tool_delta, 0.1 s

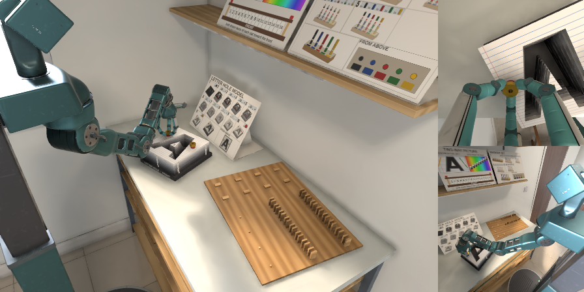R -237 766 1282, 0 100 0, -2 0 -100, 21, tips 0 -19 152, 15 9 152, -17 10 152. Base. Camera 1713, 0 55 83, 100 -1 0

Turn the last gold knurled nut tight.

R501499499500500503496t500530482i466479472m534480474 B500500500
